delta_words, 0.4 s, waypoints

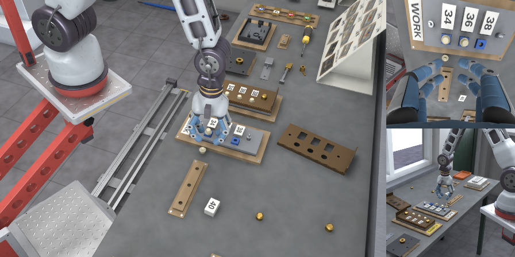R 50 746 688, 0 100 -6, 98 -1 -21, 30, tips 18 -23 146, 18 23 147, -18 23 146, -18 -23 147. Base. Camera 830, 1 72 69, 100 -1 0

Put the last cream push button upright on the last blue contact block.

R left 21 down 36 near 9 tipnear 4 cw 9 tipleft 1 open 1t500500500i500500500m500500500r500500500 B500500500
